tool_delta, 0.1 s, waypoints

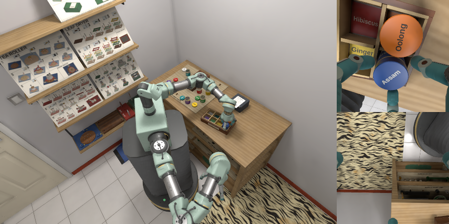R 109 1047 364, 0 100 0, -16 0 99, 142, tips 0 -82 147, 71 41 147, -71 41 147. L 268 1236 859, 0 100 0, 100 0 5, 58, tips 0 37 146, 32 -18 146, -32 -19 146. Base. Camera 1306, -11 76 64, 99 14 0

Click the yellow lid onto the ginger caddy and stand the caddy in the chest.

R500500500500500500500 L519487462500499500501t500500500i500500500m500500501 B500500500
